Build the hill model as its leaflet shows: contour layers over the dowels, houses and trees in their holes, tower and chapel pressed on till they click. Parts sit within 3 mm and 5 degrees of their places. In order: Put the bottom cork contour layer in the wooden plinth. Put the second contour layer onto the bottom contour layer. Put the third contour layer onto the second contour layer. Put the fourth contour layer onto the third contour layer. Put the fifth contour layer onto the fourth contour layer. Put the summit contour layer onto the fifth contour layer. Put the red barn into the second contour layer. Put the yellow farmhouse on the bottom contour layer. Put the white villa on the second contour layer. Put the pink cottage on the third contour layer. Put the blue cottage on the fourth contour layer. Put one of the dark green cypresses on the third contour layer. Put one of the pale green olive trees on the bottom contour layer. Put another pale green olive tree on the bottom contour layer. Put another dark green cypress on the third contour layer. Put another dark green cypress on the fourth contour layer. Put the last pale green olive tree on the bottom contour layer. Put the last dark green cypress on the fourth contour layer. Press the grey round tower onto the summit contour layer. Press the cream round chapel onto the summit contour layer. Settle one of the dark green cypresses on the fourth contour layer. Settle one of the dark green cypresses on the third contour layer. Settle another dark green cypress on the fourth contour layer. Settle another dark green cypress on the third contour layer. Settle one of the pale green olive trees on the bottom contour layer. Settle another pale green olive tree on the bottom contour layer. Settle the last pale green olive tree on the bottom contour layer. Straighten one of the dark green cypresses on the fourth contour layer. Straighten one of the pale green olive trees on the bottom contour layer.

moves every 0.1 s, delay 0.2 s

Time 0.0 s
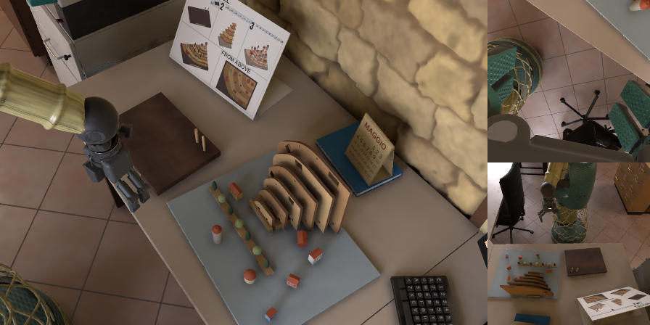C554 R433733396499600500579500439112e339603376

hold
R500498500
R500493500e500494500
R499487500e500486500
R499481500e500481500
R500477500e499480500
R500474500e497479499
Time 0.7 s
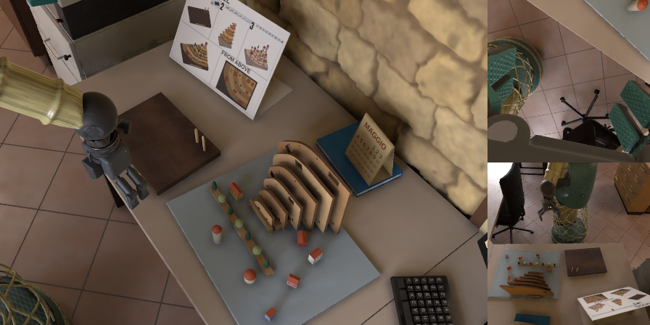C554 R433728396499600500579500439112e339598376

R500477500e498479499
R499479500e500480500
R500480500e500480500
R500480500e500480500
R500481500e501480500
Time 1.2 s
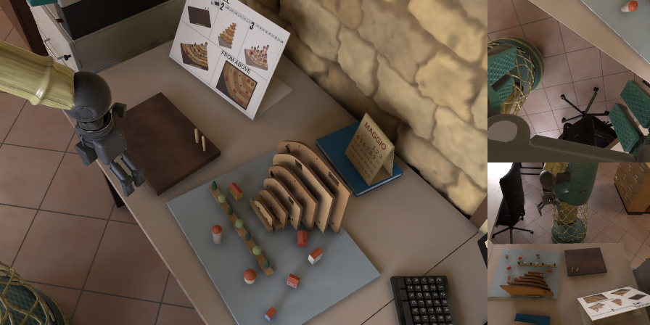C554 R433715396499600500579500439112e338587375

R500481500e501480500
R500481501e500480500
R499481501e500480500
R499479500e499480500
R500479500e500480500
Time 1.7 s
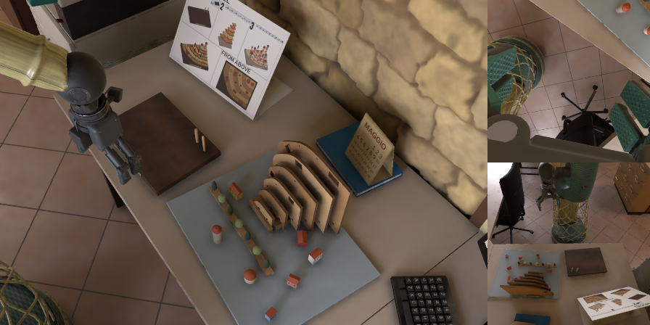C554 R433703396499600500579500439112e338576375

R500480500e500480500
R500482500e501480500
R500485500e503481501
R499491500e504486502
hold
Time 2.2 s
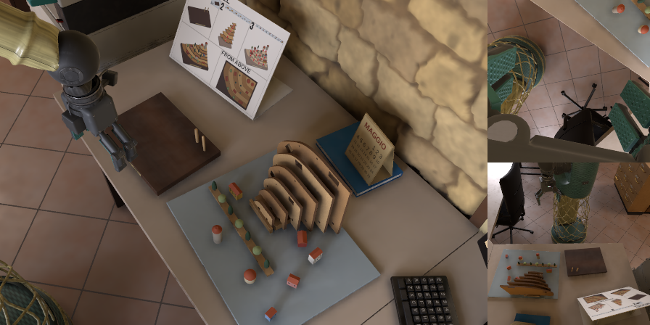C554 R433694396499600500579500439112e339565375

hold
R500499500
hold
hold
B501500497
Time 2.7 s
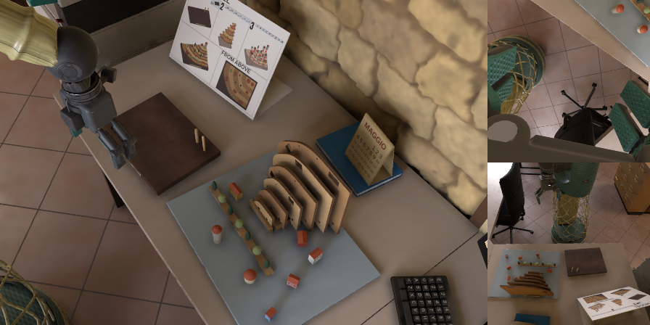C554 R433693396499600500579500439112e339563376

B507500487
B515500471
R502501500 B522499455
B528499443
B532498437
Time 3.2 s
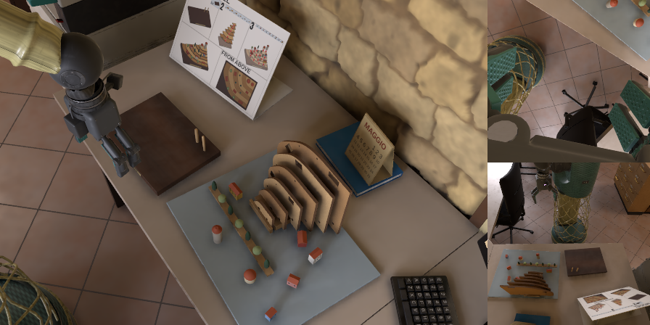C554 R441693385499600500572500431112e344563375

B533498435
B531498441
R499499500 B526499449
B519499463
B511500479
